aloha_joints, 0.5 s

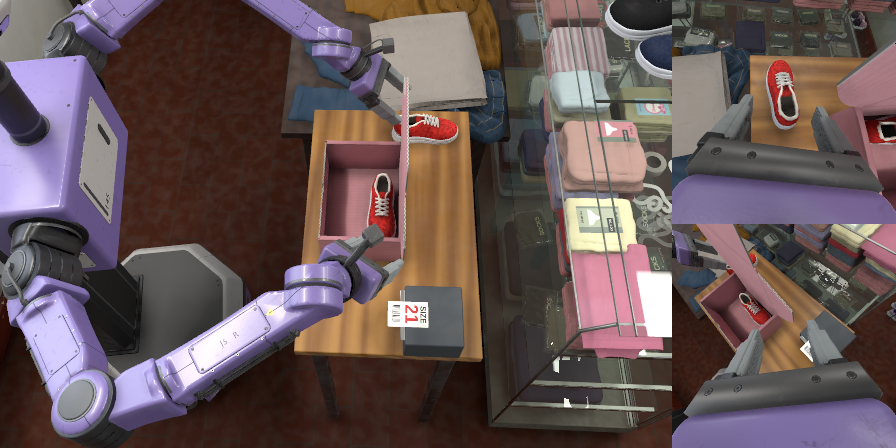R joints 121 62 71 89 104 66 -44, 623 -265 266, 49 53 -69, 73 -68 0, 62. L joints 119 28 39 79 98 23 23, 728 180 98, 67 -25 -70, -35 -94 0, 83. Torso joints 659. Camera 559 -689 1196, 0 47 -88, 100 -9 -5
[2.072, 0.491, 0.676, 1.383, 1.704, 0.393, 0.394, 0.88, 2.116, 1.089, 1.243, 1.556, 1.818, 1.159, -0.762, 0.66, 0.659]

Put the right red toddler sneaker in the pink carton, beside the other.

[1.834, 0.459, 0.872, 1.118, 1.871, 0.456, 0.145, 0.88, 2.113, 1.085, 1.244, 1.551, 1.820, 1.159, -0.764, 0.66, 0.659]
